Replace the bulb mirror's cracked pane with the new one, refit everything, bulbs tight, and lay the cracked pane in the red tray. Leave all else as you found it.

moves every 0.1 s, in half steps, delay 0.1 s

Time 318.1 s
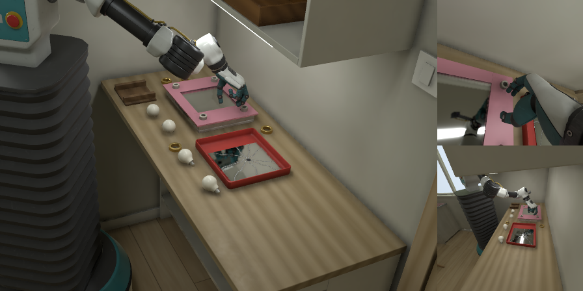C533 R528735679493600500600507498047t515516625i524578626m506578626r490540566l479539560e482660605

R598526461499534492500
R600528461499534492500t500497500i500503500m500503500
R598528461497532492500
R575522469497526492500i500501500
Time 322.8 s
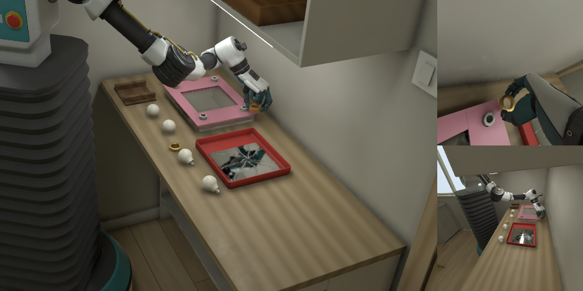C533 R542734681501600500595499467034t515520624i524569626m506570625r490543556l478542551e475674620

R467516529t501513498i499494499m500494498
R483524513
R491516505
hold
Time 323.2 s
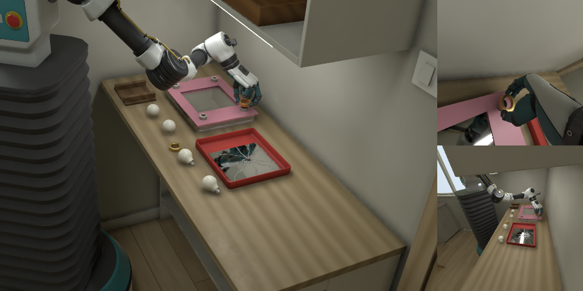C533 R536736686500600500594500467035t515520625i524569626m506570625r490543556l478542551e471679624

hold
hold
hold
R500504500
R500512498
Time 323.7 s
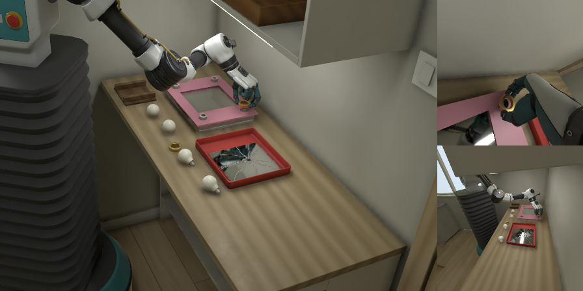C533 R536737686500600500595500467035t515520625i524569626m506570625r490543556l478542551e470679624

R500516498
R498514500
Rt501514497i499493498m500493498
Rt501516497m500492498
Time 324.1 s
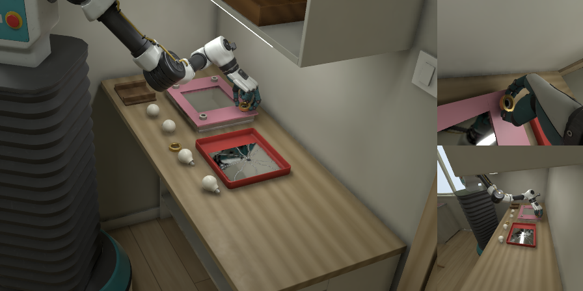C533 R536740686500600500595500467034t515520625i524569626m506571625r490543556l478542551e469681625

Rt501518496i499492498m500491497
R498498500t500513497i499494498m500494498
Ri499494499
hold
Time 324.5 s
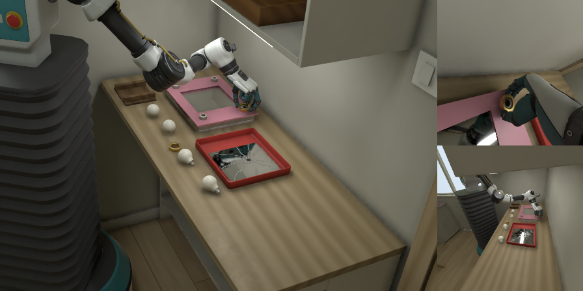C533 R536740686500600500595500467034t515520624i524569625m506570625r490543556l478542551e469681626

R498498500
R498504500
R498506500t500507499i499497499m500497499
Rt501500500i500500499m500499500
